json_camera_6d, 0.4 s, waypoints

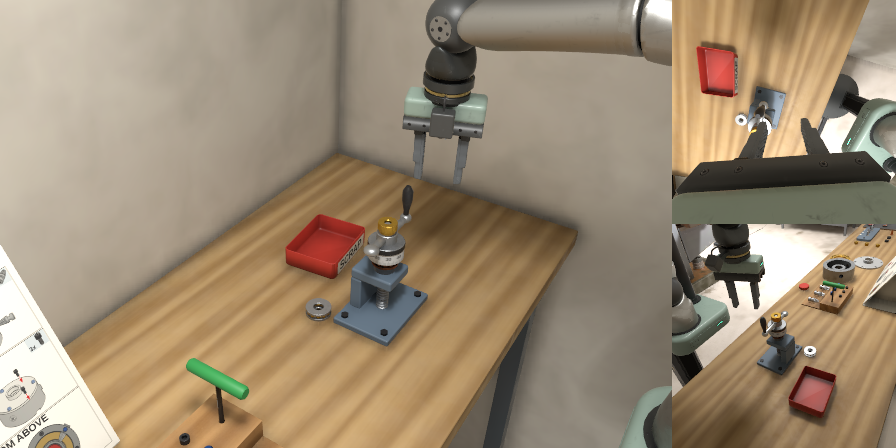R 151 -77 1019, -2 83 56, 97 15 -18, 47. Camera 747, 2 -83 -56
{"arm": {"position": [0.151, -0.077, 1.019], "rotation": [0.235, -0.545, 0.805, 0.972, 0.145, -0.185], "gripper": 0.047}}

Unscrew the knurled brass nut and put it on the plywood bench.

{"arm": {"position": [0.090, -0.053, 0.999], "rotation": [0.500, -0.478, 0.722, 0.865, 0.297, -0.404], "gripper": 0.047}}
